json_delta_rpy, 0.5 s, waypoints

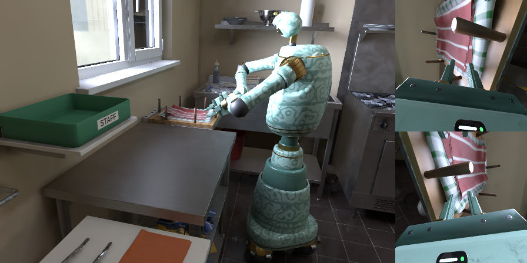R 487 -58 942, 84 15 -52, 51 9 85, 30. L 498 68 940, 84 -15 -52, -51 9 -86, 29. Base. Camera 160 1679 1413, 22 -91 -34, -97 -25 3

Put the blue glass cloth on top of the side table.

{"right": {"position": {"x": -55.6, "y": 0.0, "z": 24.5}, "rotation": {"roll": 0.9, "pitch": -5.0, "yaw": -0.2}, "grip": 0.42}, "left": {"position": {"x": -55.7, "y": -0.7, "z": 24.0}, "rotation": {"roll": -1.0, "pitch": -5.0, "yaw": 0.1}, "grip": 0.41}}
